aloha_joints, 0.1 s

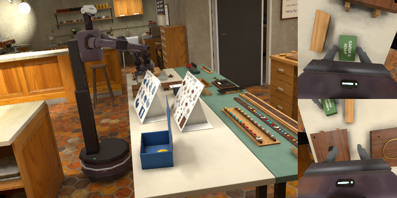R joints 82 33 -98 84 -64 4 52, 530 -90 117, 1 28 -96, 100 -3 0, 63. L joints 74 37 -108 90 -48 -4 57, 466 102 17, 3 -27 -96, -99 -11 0, 67. Torso joints 859. Base. Camera 403 -2584 687, 4 95 -30, 99 -8 -11
[1.296, 0.639, -1.890, 1.574, -0.846, -0.075, 0.994, 0.61, 1.426, 0.572, -1.709, 1.458, -1.116, 0.070, 0.910, 0.58, 0.859, 0.000, 0.000, 0.000]

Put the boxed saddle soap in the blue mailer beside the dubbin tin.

[1.295, 0.638, -1.890, 1.573, -0.846, -0.074, 0.994, 0.58, 1.426, 0.572, -1.709, 1.458, -1.116, 0.070, 0.910, 0.58, 0.859, 0.000, 0.000, 0.000]
